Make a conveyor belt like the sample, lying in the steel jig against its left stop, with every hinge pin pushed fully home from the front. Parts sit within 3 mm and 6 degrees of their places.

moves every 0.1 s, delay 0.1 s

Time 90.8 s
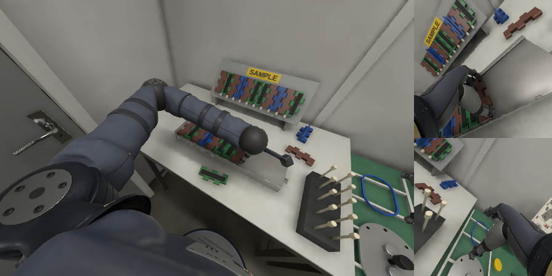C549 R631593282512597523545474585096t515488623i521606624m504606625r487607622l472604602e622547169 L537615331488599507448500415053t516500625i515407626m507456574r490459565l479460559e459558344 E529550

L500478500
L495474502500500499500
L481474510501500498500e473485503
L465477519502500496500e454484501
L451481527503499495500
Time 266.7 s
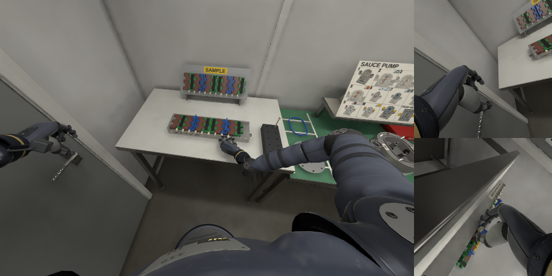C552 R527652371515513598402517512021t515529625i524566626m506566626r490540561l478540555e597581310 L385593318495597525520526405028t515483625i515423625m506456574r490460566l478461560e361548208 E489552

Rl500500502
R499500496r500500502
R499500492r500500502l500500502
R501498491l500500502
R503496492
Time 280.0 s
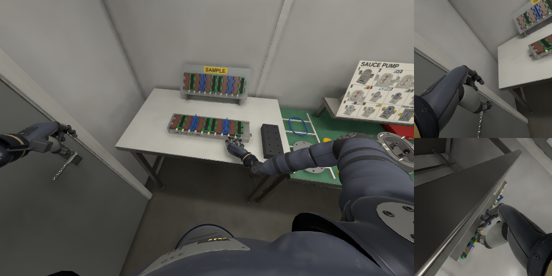C552 R536652369516508598403517514022t515528624i524565625m506566625r490540563l478540558e602581306 L385592318495597525520526405028t515483625i515423625m506456574r490460566l478461560e361548207 E489552

R503497491r500500502l501500501
R506495494r500500502
R508493497e507492498
R507494500e505492500
R505496504
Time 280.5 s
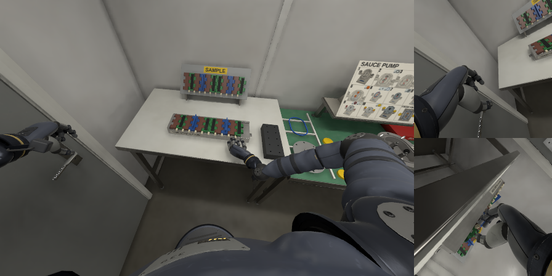C552 R539650366516508598403517514022t515528624i524565625m506566625r490540566l479540559e605579305 L385592318495597525519526405028t515483625i515423625m506456574r490460566l478461560e361548208 E489552

R503499507
R502500509
R502500508
R502499506
R503499505
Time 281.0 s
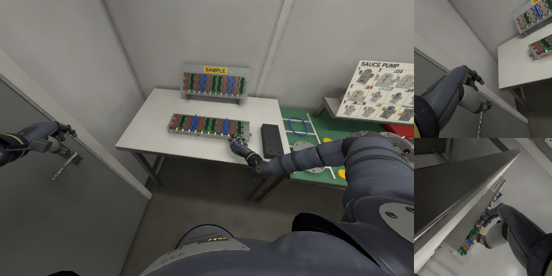C552 R540649369515508599403518514022t515528624i524565625m506566625r490540566l479540559e606577305 L385592318495597526520526405028t515483625i515423625m506456574r490460566l478461560e362548208 E489552

R502499505
hold
Ri500501501
hold
R501499502
R500499497i500502501
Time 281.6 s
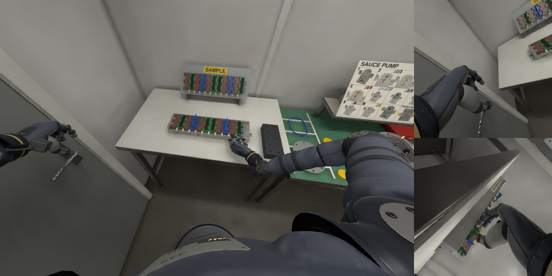C552 R540649369515508599402518513022t515528624i524564625m506566625r490540566l479540559e606577305 L385592318495597526520526405028t515483625i515423625m506456574r490460566l478461560e362548208 E489552

R501497486
R504493472i500501500
R513482460i500500499
R522472455i500499499
R527467460
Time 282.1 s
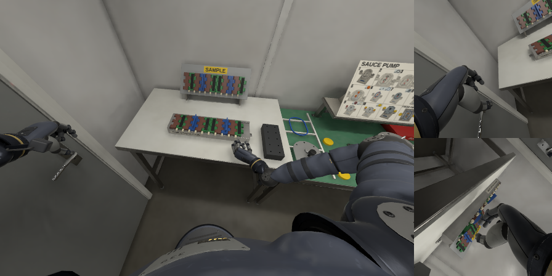C552 R544644356516508598403518514022t515528624i524566626m506566625r490540566l479540559e612575299 L385592318495597525520526405028t515483625i515423625m506456574r490460566l478461560e362548207 E489552

R526468469
R518474481
R510483490
R504492496
hold
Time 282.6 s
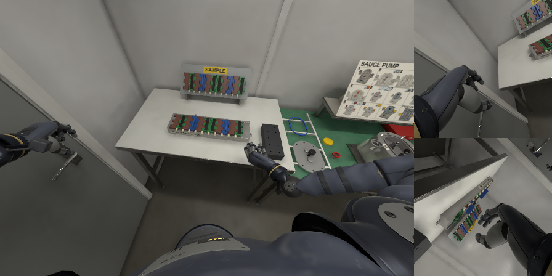C552 R554630344516508598403517514022t515528624i524565625m506566625r490540566l479540559e625564284 L385592318495597525520526405028t515483625i515423625m506456574r490460566l478461560e361548208 E489552

hold
hold
hold
hold
hold
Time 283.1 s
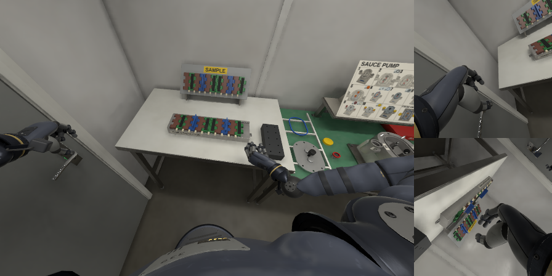C552 R554630343516508598403517514022t515528624i524565625m506566625r490540566l479540559e626564283 L385592318495597525520526405028t515483625i515423625m506456574r490460566l478461560e361548208 E489552

hold
hold
hold
hold
hold
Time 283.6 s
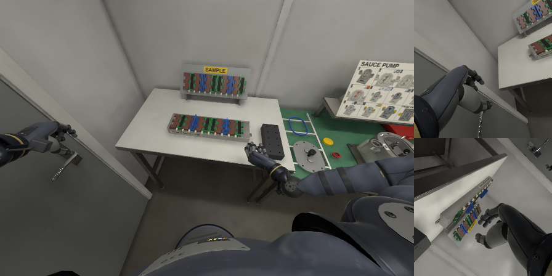C552 R554630343516508598403517514022t515528624i524565625m506566625r490540566l479540559e626564283 L385592318495597525520526405028t515483625i515423625m506456574r490460566l478461560e362548208 E489552

done
